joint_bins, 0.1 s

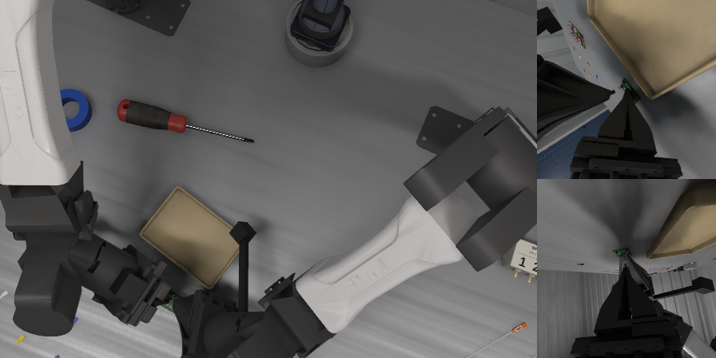R joints 24 25 101 21 50 -47, 444 -34 41, 11 75 -65, -99 13 -3, 2. L joints 27 30 110 -5 64 46, 446 -13 13, 37 -68 -64, 2 69 -72, 0. Camera 372 82 815, -17 -7 -98, -42 91 1

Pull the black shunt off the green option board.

128 125 126 127 128 128 0 128 128 128 128 128 128 0
